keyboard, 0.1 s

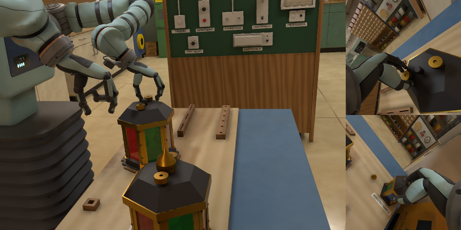R -160 204 608, 1 100 0, 100 -1 -5, 21, tips 13 17 104, 13 63 105, 5 37 62. L -94 291 941, 0 100 0, -99 0 -10, 34, tips 13 -16 104, 20 -62 105, 6 -62 105. Base. Camera 491, -3 35 94, 100 8 0

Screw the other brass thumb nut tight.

R> x1 L> x7 thumb 0 -5 0 index 0 5 0 middle 0 4 0
